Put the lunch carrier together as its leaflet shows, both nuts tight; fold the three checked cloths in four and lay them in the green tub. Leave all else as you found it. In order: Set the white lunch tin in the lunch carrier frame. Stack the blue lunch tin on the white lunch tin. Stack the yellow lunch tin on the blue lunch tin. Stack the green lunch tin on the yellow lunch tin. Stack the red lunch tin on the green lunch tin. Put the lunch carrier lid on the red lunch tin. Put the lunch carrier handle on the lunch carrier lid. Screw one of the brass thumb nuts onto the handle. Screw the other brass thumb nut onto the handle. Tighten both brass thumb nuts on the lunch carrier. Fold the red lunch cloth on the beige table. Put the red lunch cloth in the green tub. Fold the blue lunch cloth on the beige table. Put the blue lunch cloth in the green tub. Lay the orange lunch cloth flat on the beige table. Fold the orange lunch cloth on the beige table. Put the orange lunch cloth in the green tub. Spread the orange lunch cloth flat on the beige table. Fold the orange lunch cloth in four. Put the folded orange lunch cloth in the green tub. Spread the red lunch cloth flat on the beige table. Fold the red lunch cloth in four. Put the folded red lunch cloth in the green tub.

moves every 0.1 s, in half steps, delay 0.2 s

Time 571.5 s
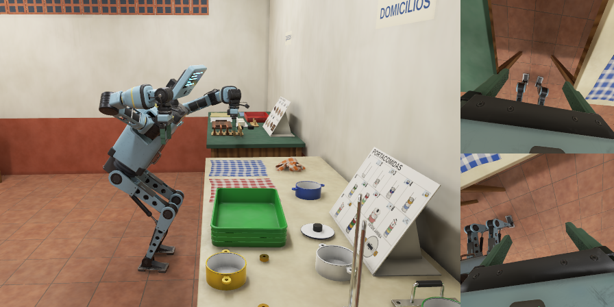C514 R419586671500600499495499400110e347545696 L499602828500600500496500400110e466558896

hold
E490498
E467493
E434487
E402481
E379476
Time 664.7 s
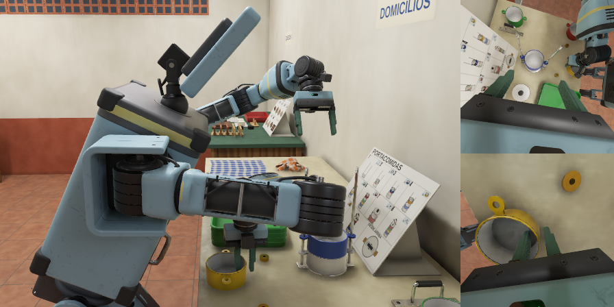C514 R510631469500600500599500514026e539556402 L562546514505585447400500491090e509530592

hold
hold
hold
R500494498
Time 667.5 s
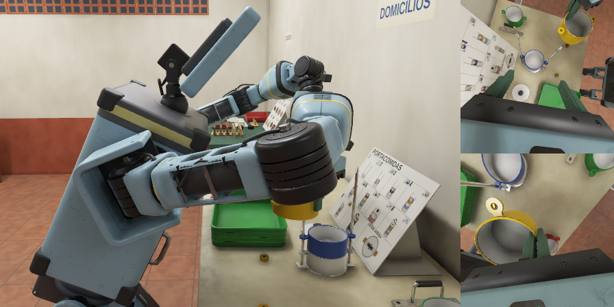C514 R551572442500600500564500423004e523525371 L562546514505585447400500491090e509530592

R543458491498532500500
R539464509500530500500
R534472525500528498500
R529476536500526498500
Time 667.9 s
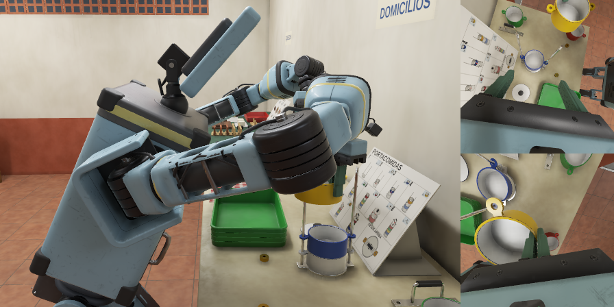C514 R559563439500600500547500412004e523523373 L562546514505585448400500491090e509530592

R527480544500524500500
R526482546500524500500
R526484546500524500500e512480551
R520486546500518500500
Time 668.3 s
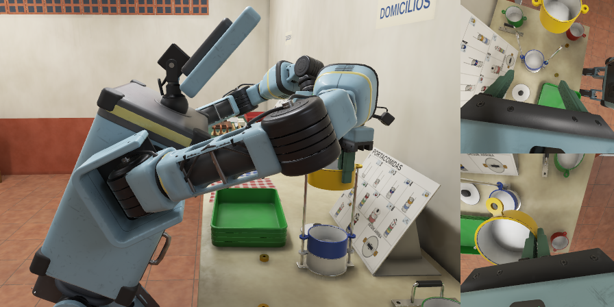C514 R567558449500600499526499403004e528518385 L562546514505585448400500491090e509530592

R514490545500514498500
R506498545502508498500
R500502544502504500500
R499504544
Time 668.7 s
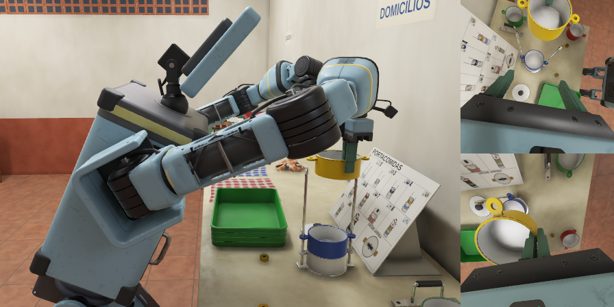C514 R570556457500600499515499401004e530516393 L562546514505585448400500491090e509530592

R497506542
R497508536
R498510530
R499514518
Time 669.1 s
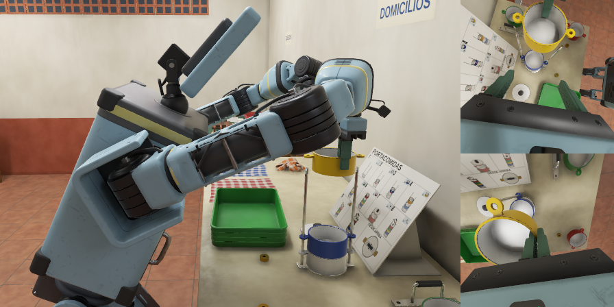C514 R569557468500600499514499401004e532516403 L562546514505585448400500491090e509530592

R497518510e500500502
R500518502
R500514500
R500512500
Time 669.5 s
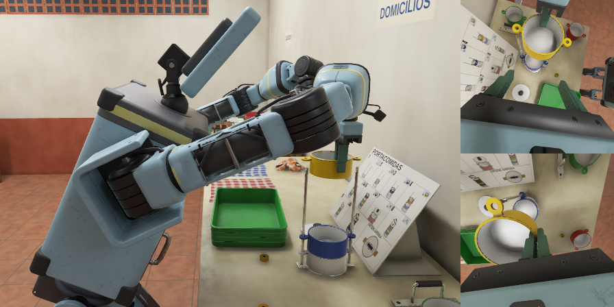C514 R569560470500600499514499401004e532517404 L562546514505585448400500491090e509530592

R500508500
hold
hold
hold
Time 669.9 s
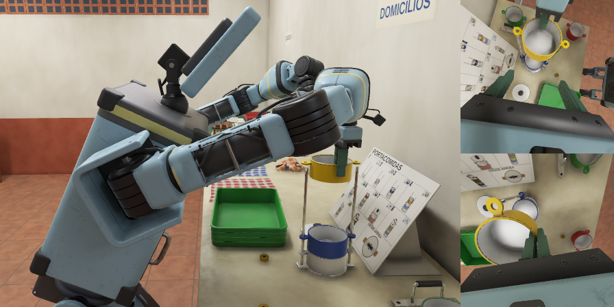C514 R569563470500600499514499401004e533518404 L562546514505585447400500491090e509530592

hold
R500500500
R502502500
R504504500
R504506500
R502506500500502500500
R502506500
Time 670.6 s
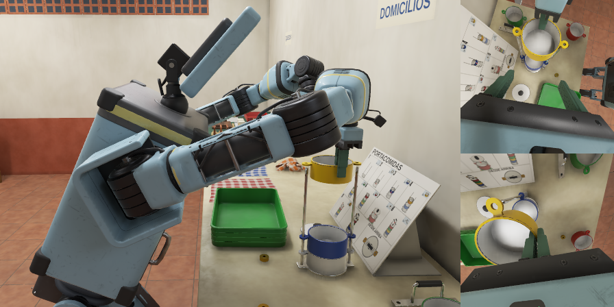C514 R570564470500600499514499401004e533519404 L562546514505585447400500491090e509530592

R502504500
R500504500
hold
hold
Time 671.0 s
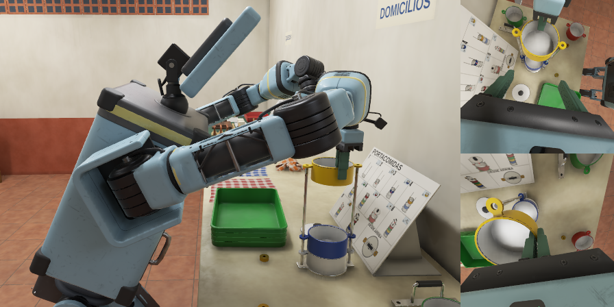C514 R570565470500600499514499401004e533519404 L562546514505585447400500491090e509530592

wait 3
R500500498
hold
R500502500
R500504500
R500506500500498500500
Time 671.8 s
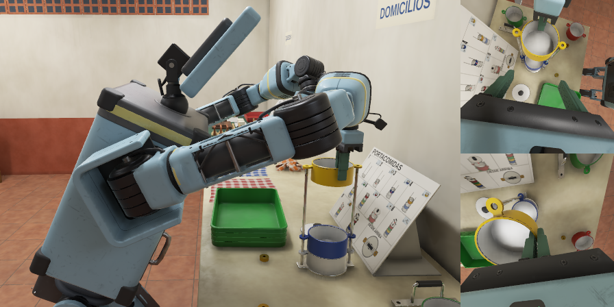C514 R570565470500600499514499401004e533519404 L562546514505585447400500491090e509530592

R500506500
R500506500
R500508500
R500508500
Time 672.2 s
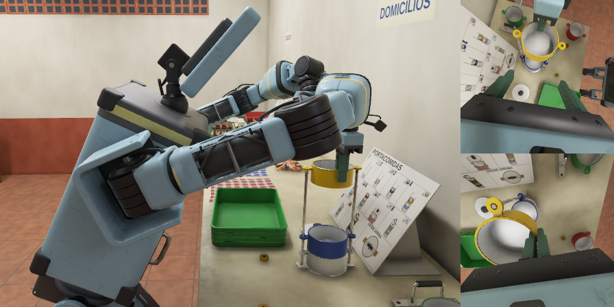C514 R570566470500600499514499401004e534520404 L562546514505585447400500491090e509530592

R500508500
R500508500
R500508500
R500508500
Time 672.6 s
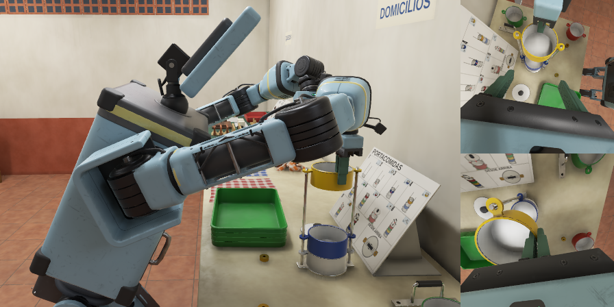C514 R570568470500600499514499401004e534521403 L562546514505585447400500491090e509530592

R500508500
R500508500
R500506500
R500506500
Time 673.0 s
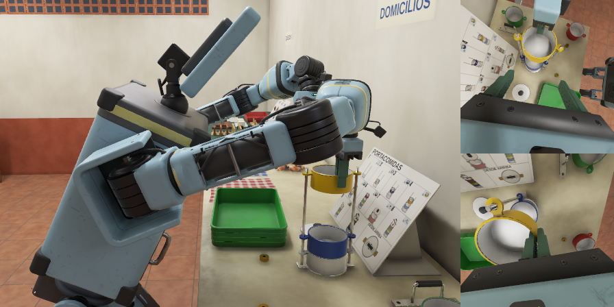C514 R570570470500600499514499401004e534522403 L562546514505585447400500491090e509530592

R500506500502500500500
hold
R500502500
hold
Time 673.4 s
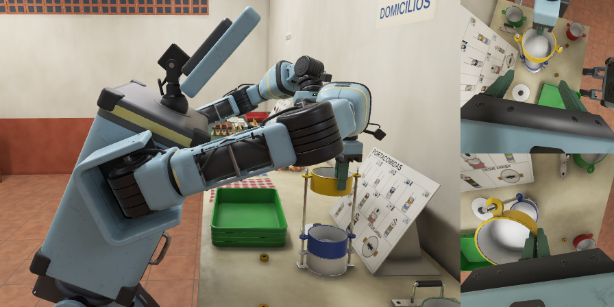C514 R570572470500600499514499401004e534523403 L562546514505585447400500491090e509530592

hold
hold
R500502500
R500508500
R500518500
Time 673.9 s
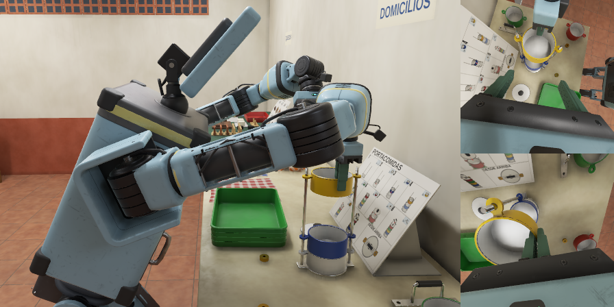C514 R570572470500600500514500401004e535523402 L562546514505585447400500491090e509530592

R498524500
R498530500
R500534500e502510496
R500536500
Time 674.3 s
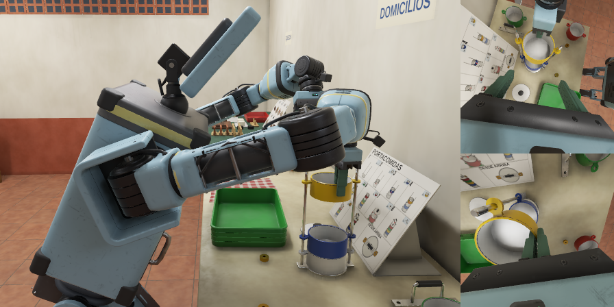C514 R570577470500600500514500401004e535525402 L562546514505585447400500491090e509530592

R500536502
R500538500
R500538500
R500538500
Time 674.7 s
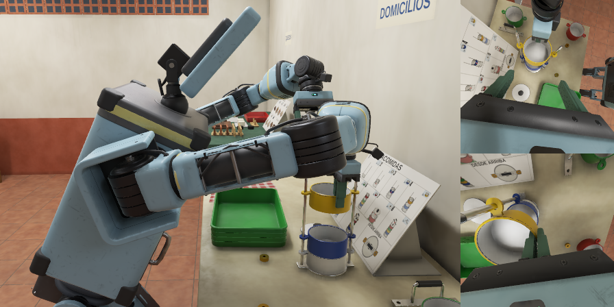C514 R570586470500600499514499401004e536529402 L562546514505585447400500491090e509530592

R500536500
R498536500
R498536500e502512498
R500536500e502510500
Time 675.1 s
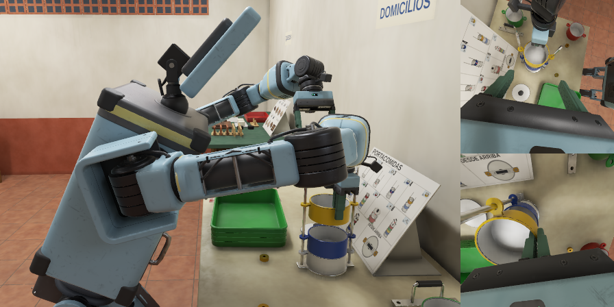C514 R570594470500600500514500401004e537533401 L562546514505585447400500491090e509530592

R500536502
R500532500
R500522500
R500518500
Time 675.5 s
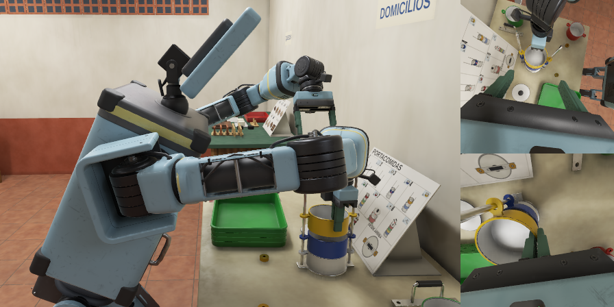C514 R570602470500600500514500401004e538536402 L562546514505585447400500491090e509530592

R500514500
R500510500
R498508500
R498510500
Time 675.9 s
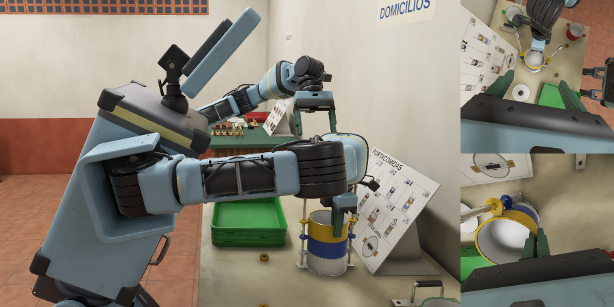C514 R570605470501600500514500401004e538538402 L562546514505585447400500491090e509530592

R500512500
R500514500
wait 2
R498510500500500500524
R498504500
R500502500
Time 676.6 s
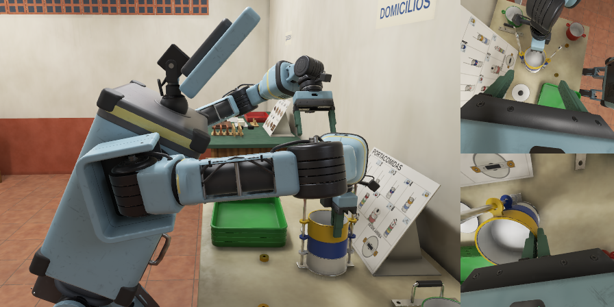C514 R570605470501600500514500401007e538538402 L562546514505585448400500491090e509530592

hold
hold
hold
R500496500
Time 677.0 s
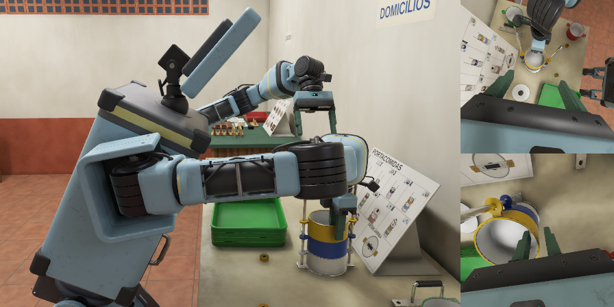C514 R570605470501600500514500401028e538538401 L562546514505585447400500491090e509530592

R500490500
R500480500
R500472500
R500464500
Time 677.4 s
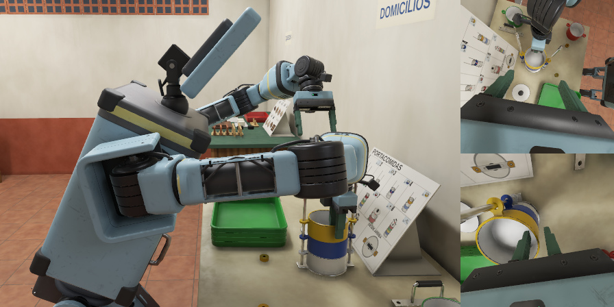C514 R570604470501600500514500401028e538538401 L562546514505585447400500491090e509530592

R500460500
R500460498e496472502
R500462494
R501466484
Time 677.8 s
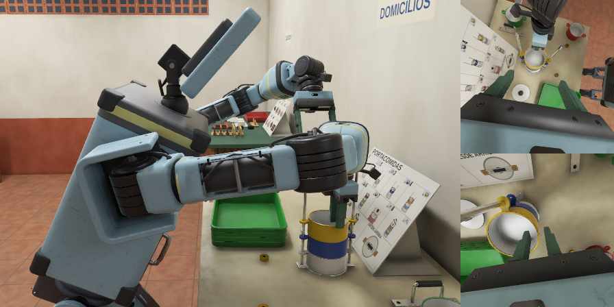C514 R570596470501600500514500401028e537534401 L562546514505585447400500491090e509530592

R502474470
R506482454
R506490444
R504494446
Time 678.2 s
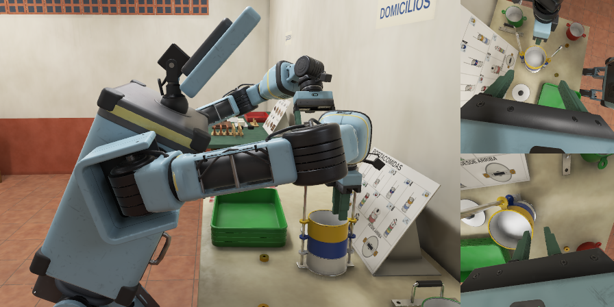C514 R571589464501600500514500401028e535530396 L562546514505585447400500491090e509530592

R504496454
R503498468
R502500480
R501500490
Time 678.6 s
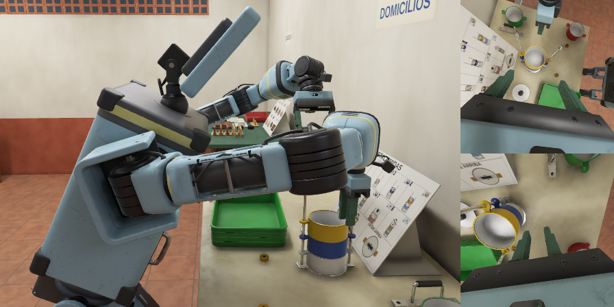C514 R572588454501600500514500401028e533530387 L562546514505585447400500491090e509530592

hold
hold
hold
R506502496
R513506489500500500506
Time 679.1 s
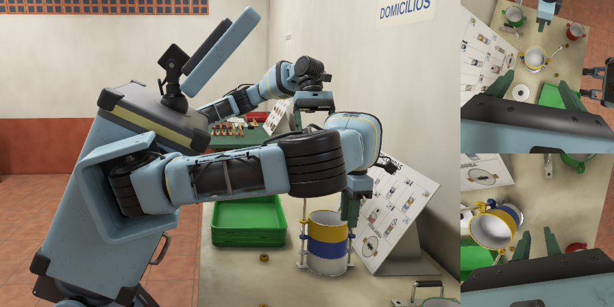C514 R572588452501600500514500401028e533531386 L562546514505585447400500491090e509530592

R524512476500500498500e497504490
R535518467500500494500e497504488
R546522455500500494500
R554526448500502494500
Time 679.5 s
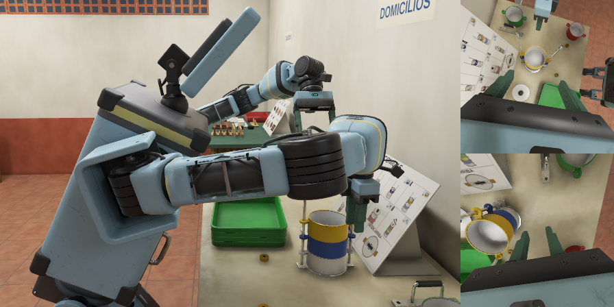C514 R577590448503600500514500401034e532532385 L562546514505585447400500491090e509530592

R559530444501502492500
R556526446501500492500
R556526446501500492500
R556526446501500492500
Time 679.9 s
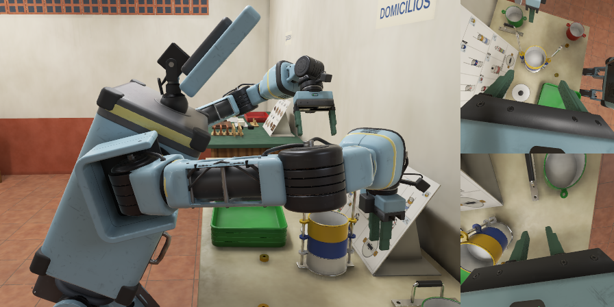C514 R587595438507600501514500401034e532535382 L562546514505585447400500491090e509530592

R556528446501500492500e502518496
R556526446501500492500e502516498
R556526446501502492500e504516502
R559526444501502492500
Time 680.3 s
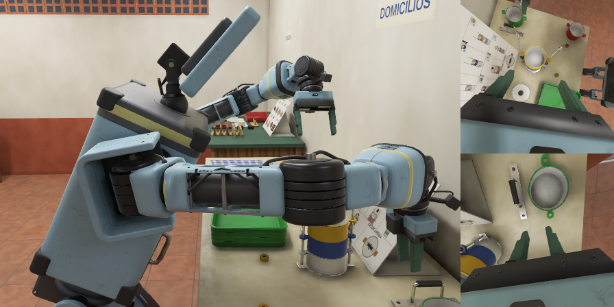C514 R601602424512599501514500401034e532541380 L562547514505585448400500491090e509530592

R559528444501500492500
R556528448501500492500
R550524454501500492500
R539518463500500494500
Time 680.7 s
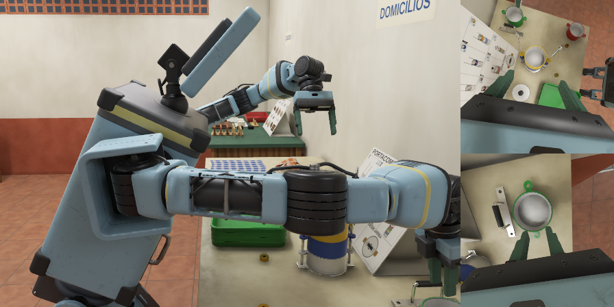C514 R614608412518598502513500401034e533546382 L562546514505585448400500491090e509530592

R528512474
R517508485500500498500
R508504495500500498500
R502500498
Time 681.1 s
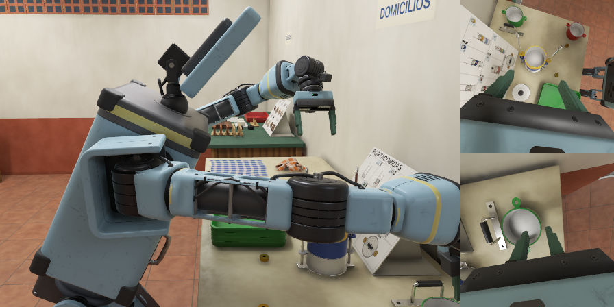C514 R620611406520598502513500401034e535550386 L562546514505585448400500491090e509530592

hold
R500500500
hold
R500506500
R502512498500500500492
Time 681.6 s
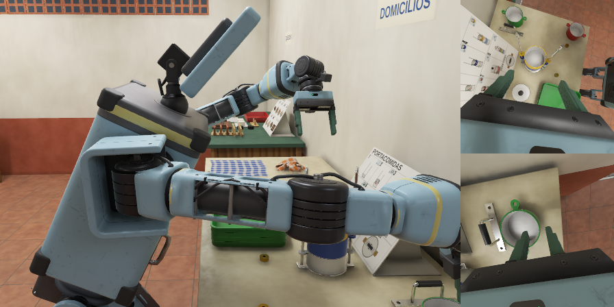C514 R620611406521598502513500401034e535550386 L562546514505585448400500491090e509530592

R504524498
R504534498
R504542496
R504542496
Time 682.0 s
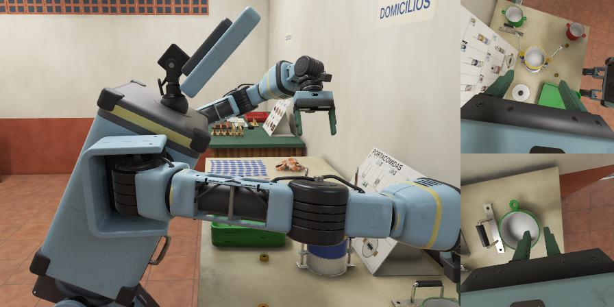C514 R621615405521598502513500401026e535553387 L562546514505585448400500491090e509530592

R500542500
R500540500
R500536500
R500528500e501510508
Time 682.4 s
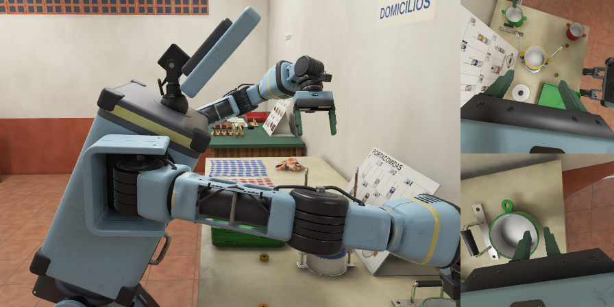C514 R622624405521598502513500401026e536558389 L562546514505585448400500491090e509530592

R500520500e502504506
R500512500
hold
hold
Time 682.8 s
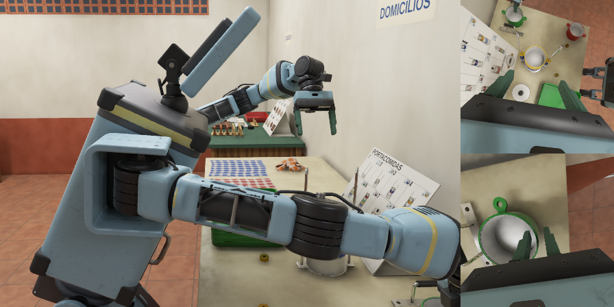C514 R622629405521598502513500401026e536560391 L562546514505585448400500491090e509530592

R500500500500500500474
hold
R500500500
hold
